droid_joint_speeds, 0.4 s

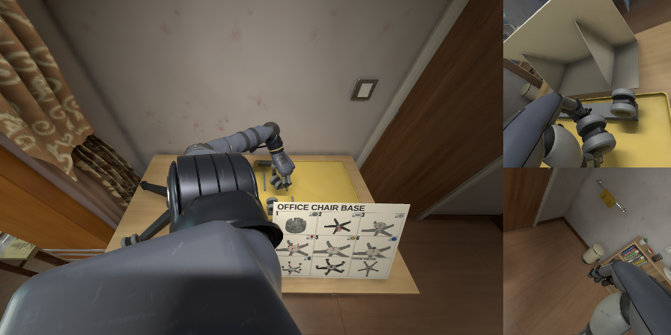R joints -3 124 18 121 101 -55 45, 462 -311 532, 0 0 -100, 100 0 0, 96, tips 15 -12 123, 21 106 124, 4 106 125, -13 107 122, -28 104 102. L joints -11 54 15 76 93 -87 -98, 345 514 125, 0 0 -100, -27 96 0, 40, tips 15 -19 124, 24 -74 126, 7 -74 125, -10 -41 58, -21 -40 52. Torso joints 860. Base. Head 72 48. Camera 75 76 770, 21 63 -74, 95 -32 0

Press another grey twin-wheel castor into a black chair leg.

[0.00, 0.01, 0.00, 0.00, 0.00, 0.00, 0.01, 0.00, 0.000, 0.000, 0.000, 0.000, 0.000, 0.000, 0.000, 0.000, 0.000, 0.000, 0.000, 0.000, 0.000, 0.000, 0.000, -0.59, -0.16, 0.76, 0.00, -0.01, 0.39, 0.60, 0.74, -0.003, 0.009, 0.006, 0.001, -0.005, 0.001, 0.000, -0.005, 0.001, -0.002, -0.004, -0.004, -0.001, -0.002, -0.002, 0.000, 0.000, 0.000, 0.000, 0.00, 0.00]
